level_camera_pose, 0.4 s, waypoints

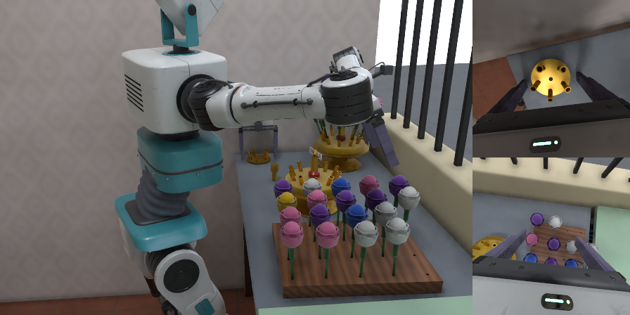R 370 414 1071, 42 91 1, 2 0 -100, 128. L 74 680 1759, 1 100 0, 100 -1 -1, 128. Base. Camera 704, -1 36 93, 100 3 0
R592604518542591501502500400128 L519670690501600500600499499128 B500500500

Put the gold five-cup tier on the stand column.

L519672690501600500600499499092
